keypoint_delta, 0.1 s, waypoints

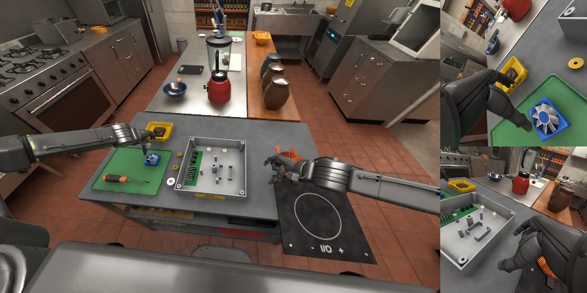R 175 473 256, -43 90 -2, -6 0 100, 40, tips 13 3 105, 12 75 105, 6 36 62, -9 34 55, -18 33 50. L -336 540 435, -15 99 3, -10 1 -100, 81, tips 12 8 104, 20 -86 105, 5 -86 105, -8 -33 56, -18 -33 50. Base. Head 6 51. Camera 625, 0 78 62, 100 0 0

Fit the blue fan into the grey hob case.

R500500500500500505501500496t500500500i500500500m500500500r500500500l500500500 L504501466501498502499501493t500500500i500501500m500500500r500500500l500500500 B500500500
